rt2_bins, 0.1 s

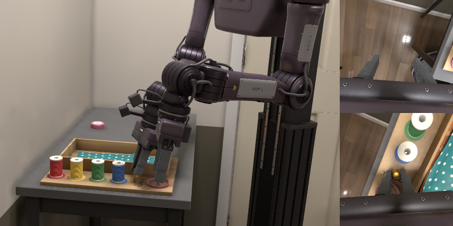R 435 56 50, 29 -2 -96, -5 -100 0, 17. L 480 280 137, 20 0 -98, -38 -92 -8, 70. Base. Camera 906 1138 522, -44 -86 -26, -89 45 6

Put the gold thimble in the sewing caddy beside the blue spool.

0 127 128 125 128 128 128 233 128 128 128 128 128 128 92 128 128 128
